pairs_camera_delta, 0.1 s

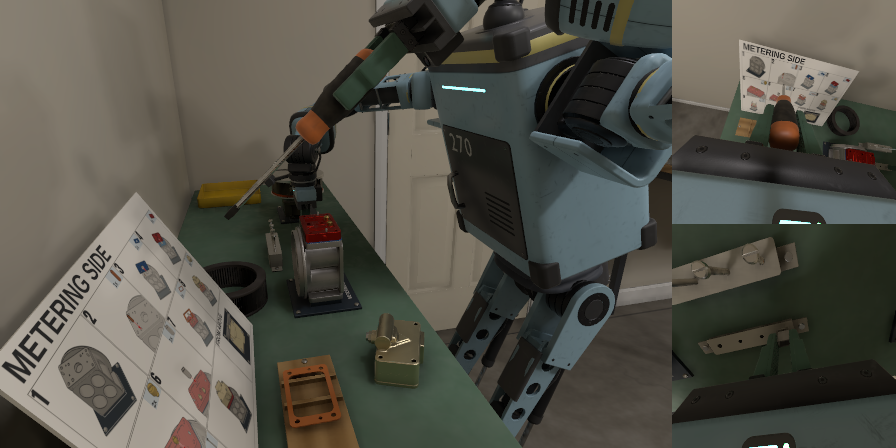R -78 14 1110, 3 94 35, -19 -34 92, 16. L 8 -126 407, -70 71 10, -20 -34 92, 29. Base. Camera 1276, -3 -94 -35

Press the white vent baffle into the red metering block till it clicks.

R: position x=+0 y=-2 z=-1 grip=-8 | L: position x=+0 y=+0 z=+0 rotation rx=+0.0 ry=+0.0 rz=+0.1 grip=-18 | base forward=+0 left=+0 turn_left=+0.0
